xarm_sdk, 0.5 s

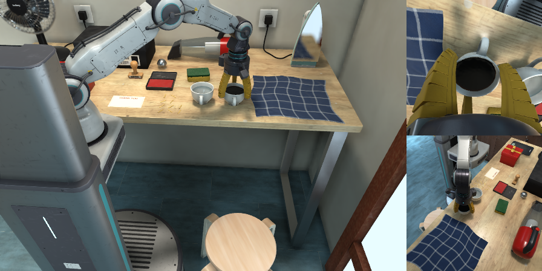R 340 -470 922, 0 1 -100, -51 86 1, 82. Camera -616 -419 1521, 76 5 -65, 7 -100 0
arm.set_servo_cartesian([339.5, -469.9, 922.0, 179.7, 0.0, -149.3])
arm.set_gripper_position(695)

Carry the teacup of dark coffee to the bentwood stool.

arm.set_servo_cartesian([339.5, -470.8, 952.4, 179.8, 0.1, -149.3])
arm.set_gripper_position(580)
